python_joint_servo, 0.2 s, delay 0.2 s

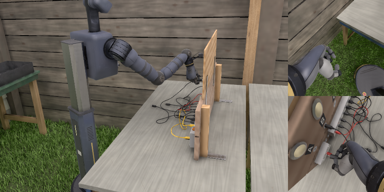R joints 44 7 -6 68 -9 -105 160, 670 -324 161, 66 -8 -74, -70 -42 -58, 2, tips 16 34 107, 19 56 108, 6 45 63, -10 43 55, -22 42 50. L joints -4 40 18 125 57 -100 28, 388 332 191, -26 -33 -91, -95 -8 31, 14, tips 17 -27 106, 17 -67 107, 7 -43 74, -10 -40 66, -21 -39 60. Torso joints 785. Base. Camera -826 -1468 828, 60 71 -38, 75 -66 -5
right.servo_j([0.775, 0.123, -0.101, 1.188, -0.163, -1.837, 2.795])
right.gripper.move(0.002)
right.move_thumb(0.016, 0.034, 0.107)
right.move_index(0.019, 0.056, 0.108)
right.move_middle(0.006, 0.045, 0.063)
right.move_ring(-0.010, 0.043, 0.055)
right.move_little(-0.022, 0.042, 0.050)
left.servo_j([-0.061, 0.697, 0.315, 2.176, 0.994, -1.740, 0.489])
left.gripper.move(0.014)
left.move_thumb(0.017, -0.027, 0.106)
left.move_index(0.017, -0.067, 0.107)
left.move_middle(0.007, -0.043, 0.074)
left.move_ring(-0.010, -0.040, 0.066)
left.move_little(-0.021, -0.039, 0.060)
torso.move(0.785)
base.move(0.000, 0.000, 0.000)

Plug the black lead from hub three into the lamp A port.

right.servo_j([0.828, 0.137, -0.089, 1.062, -0.170, -1.772, 2.802])
right.gripper.move(0.000)
right.move_thumb(0.019, 0.053, 0.095)
right.move_index(0.023, 0.037, 0.094)
right.move_ring(-0.011, 0.043, 0.055)
right.move_little(-0.021, 0.041, 0.051)
left.servo_j([-0.062, 0.698, 0.316, 2.175, 0.995, -1.739, 0.488])
left.move_middle(0.007, -0.044, 0.074)
left.move_little(-0.021, -0.040, 0.059)
